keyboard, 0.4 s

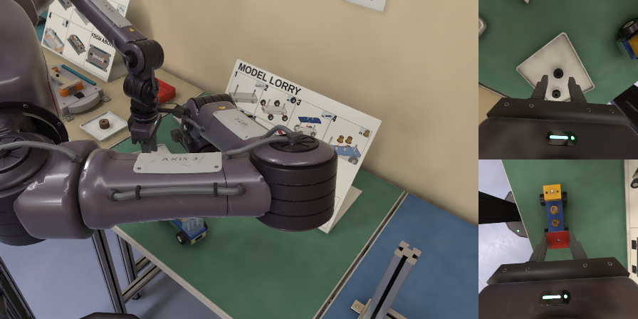R -75 693 624, -15 97 17, 74 -1 67, 43. L -210 747 851, 0 100 0, -14 0 -99, 40. Base. Camera 807, 3 67 75, 100 -4 0

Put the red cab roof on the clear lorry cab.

R> d1 f1 s10 e1 x10
